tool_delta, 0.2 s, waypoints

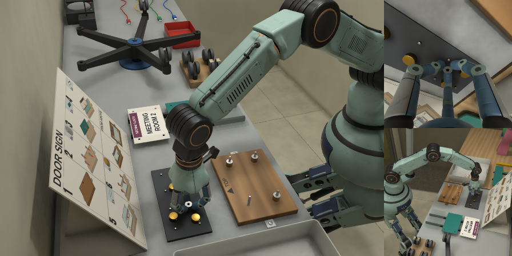R 0 698 550, 0 100 0, 30 0 -95, 13, tips 0 -15 146, 12 7 146, -13 7 146. Base. Camera 724, 1 64 77, 100 -1 0

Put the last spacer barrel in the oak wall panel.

R501500481500500500487t500505498i493496496m507497497 B500500500
